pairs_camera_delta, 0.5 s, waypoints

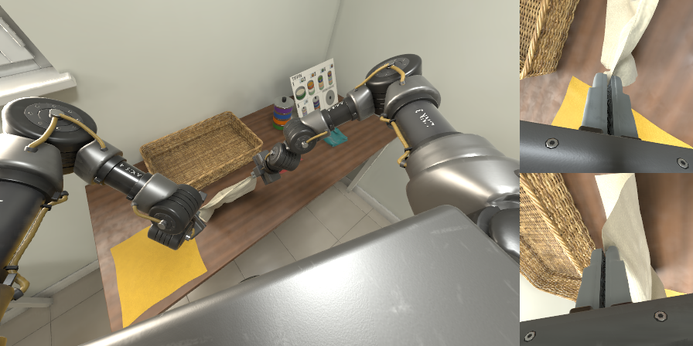R -19 5 716, -45 25 86, 43 90 -4, 2. L -224 138 626, -9 3 100, 64 77 3, 2. Base. Camera 787, 0 -59 -81

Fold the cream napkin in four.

R: position x=+30 y=+57 z=+9 rotation rx=-3.4 ry=+3.6 rz=-4.0 grip=+1 | L: position x=+28 y=+51 z=+8 rotation rx=-6.1 ry=+1.3 rz=+1.0 grip=+1 | base forward=+0 left=+0 turn_left=+0.0
